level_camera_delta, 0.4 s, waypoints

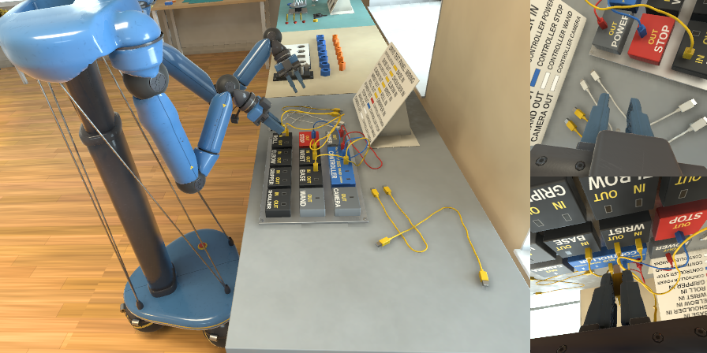R -8 633 1114, 69 72 -3, 6 -1 100, 12. L 80 627 1416, 41 80 -44, -91 39 -13, 25. Base. Camera 807, -6 60 80, 100 9 0

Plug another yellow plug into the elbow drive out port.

R501568500499501503488 L500500500 B500500500
